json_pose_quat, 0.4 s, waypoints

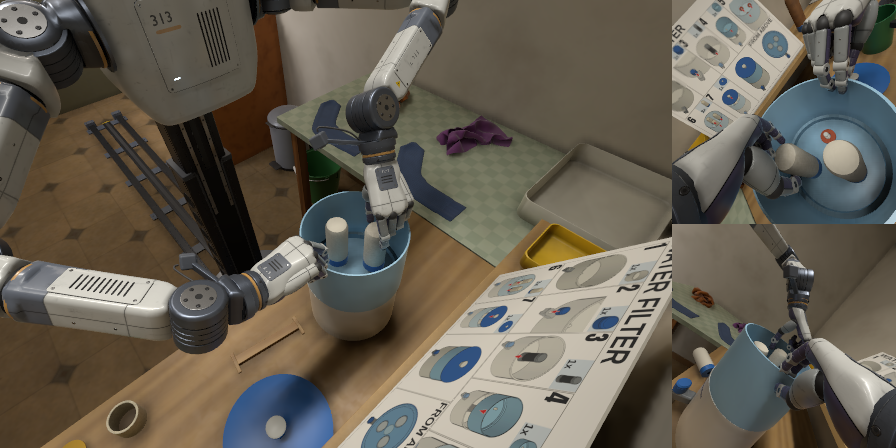R 514 -64 267, 0 57 -82, 0 82 57, 0, tips 14 38 123, 24 53 125, 5 53 125, -10 43 56, -22 42 51. L 531 81 257, -1 0 -100, -89 45 0, 36, tips 15 -12 124, 15 -82 125, 6 -43 74, -10 -40 66, -21 -39 59. Base. Camera 803 -268 781, -49 44 -75, 68 73 -2
{"right": {"position": [0.514, -0.064, 0.267], "rotation": [0.001, 0.000, 0.955, 0.297], "gripper": 0.000, "thumb": [0.014, 0.038, 0.123], "index": [0.024, 0.053, 0.125], "middle": [0.005, 0.053, 0.125], "ring": [-0.010, 0.043, 0.056], "little": [-0.022, 0.042, 0.051]}, "left": {"position": [0.531, 0.081, 0.257], "rotation": [0.003, 0.522, -0.853, 0.000], "gripper": 0.036, "thumb": [0.015, -0.012, 0.124], "index": [0.015, -0.082, 0.125], "middle": [0.006, -0.043, 0.074], "ring": [-0.010, -0.040, 0.066], "little": [-0.021, -0.039, 0.059]}, "base": [0.000, 0.000, 0.000]}

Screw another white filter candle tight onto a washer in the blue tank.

{"right": {"rotation": [0.001, 0.000, 0.954, 0.301], "thumb": [0.015, 0.055, 0.117], "index": [0.021, 0.044, 0.122], "middle": [0.005, 0.044, 0.120], "ring": [-0.010, 0.042, 0.056], "little": [-0.021, 0.042, 0.051]}, "left": {"position": [0.531, 0.080, 0.258], "rotation": [-0.001, 0.829, -0.559, 0.001], "index": [0.014, -0.082, 0.125], "ring": [-0.010, -0.040, 0.065]}}
